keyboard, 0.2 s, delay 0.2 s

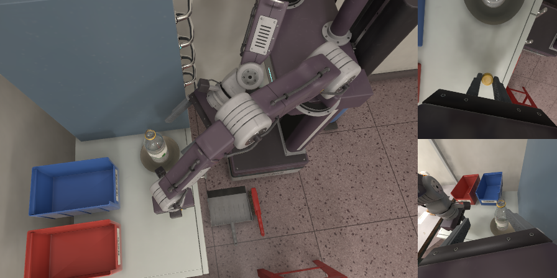R -79 749 294, -70 60 -37, -46 1 89, 96. L -93 947 120, 0 100 0, 98 0 21, 30. Camera 989, 1 94 35, 100 -1 0

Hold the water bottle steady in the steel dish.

R> a26 f17 w5 e7 j2 L> a12 r39 w17 e7 x10
